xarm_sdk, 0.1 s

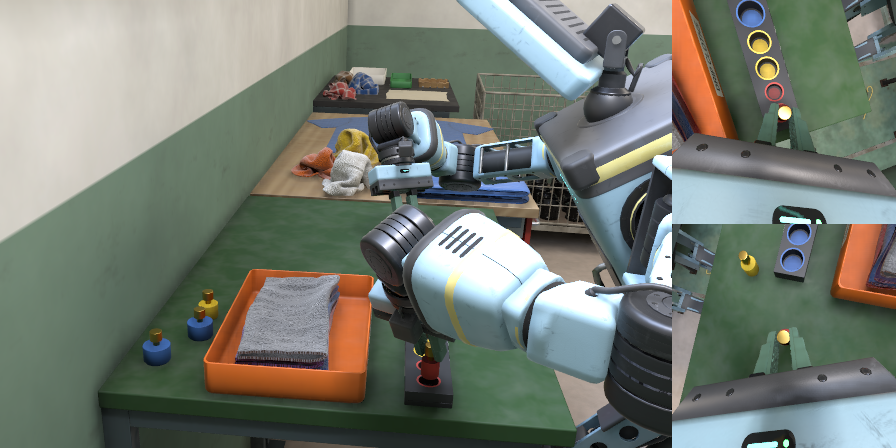R 428 -120 103, -24 45 -86, 88 48 0, 16. L 379 267 75, -21 -45 -87, -90 43 0, 17. Base. Camera 395 1073 530, 13 -93 -33, -99 -15 2
right.set_servo_cartesian([428.5, -119.5, 102.7, 179.7, -30.5, 118.7])
right.set_gripper_position(126)
left.set_servo_cartesian([378.7, 267.3, 74.9, -179.7, -29.9, -115.5])
left.set_gripper_position(128)
base.move(0.0, 0.0, 0.0)

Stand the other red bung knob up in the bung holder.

right.set_servo_cartesian([428.5, -119.6, 103.0, 179.8, -30.5, 118.7])
right.set_gripper_position(0)
left.set_servo_cartesian([379.5, 268.6, 69.8, -179.7, -29.9, -115.5])
left.set_gripper_position(1)
base.move(0.0, -0.2, 0.0)
